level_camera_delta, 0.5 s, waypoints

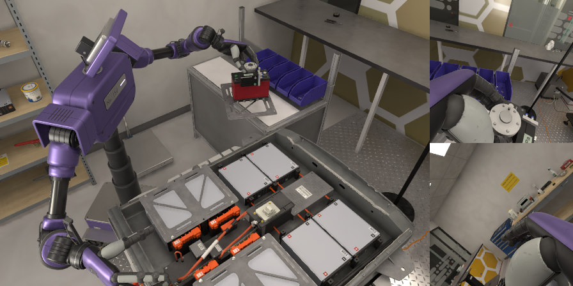R -238 996 526, 93 5 36, 36 -7 -93, 168, tips 26 -19 216, 37 182 218, 7 183 219, -22 184 213, -49 181 180. L 180 1043 1788, 47 67 -57, -71 -10 -70, 56, tips 17 -45 217, 40 -126 219, 10 -128 219, -18 -75 98, -39 -73 89. Camera 1451, -3 68 73, 100 4 0

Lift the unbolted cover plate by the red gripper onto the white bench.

R498500499500500500500t500500500i500500500m500500500r500500500l500500500 L489541685502458502485t512473494i500511497m501514496r500500500l501500500
